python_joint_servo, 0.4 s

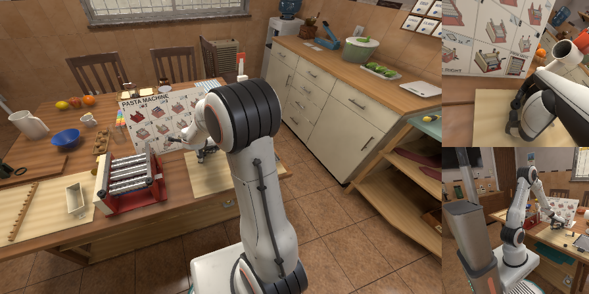R joints -10 23 117 -75 32 95, 644 20 6, 0 0 -100, 81 -58 0, 16, tips 24 40 155, 24 93 156, 9 62 105, -14 57 94, -31 55 84. Torso joints 417. Base. Head -18 46. Camera 18 132 725, 66 -21 -72, -30 -95 0
arm.servo_j([-0.171, 0.404, 2.043, -1.313, 0.560, 1.660])
arm.gripper.move(0.016)
arm.move_thumb(0.024, 0.040, 0.155)
arm.move_index(0.024, 0.093, 0.156)
arm.move_middle(0.009, 0.062, 0.105)
arm.move_ring(-0.014, 0.057, 0.094)
arm.move_little(-0.031, 0.055, 0.084)
torso.move(0.417)
base.move(0.000, 0.000, 0.000)
head.move(-0.308, 0.800)

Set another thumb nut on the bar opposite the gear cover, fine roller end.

arm.servo_j([-0.172, 0.405, 2.045, -1.317, 0.559, 1.666])
arm.gripper.move(0.008)
arm.move_thumb(0.024, 0.045, 0.155)
arm.move_index(0.025, 0.088, 0.156)
arm.move_middle(0.009, 0.062, 0.106)
arm.move_ring(-0.014, 0.058, 0.094)
arm.move_little(-0.030, 0.055, 0.084)
head.move(-0.306, 0.801)
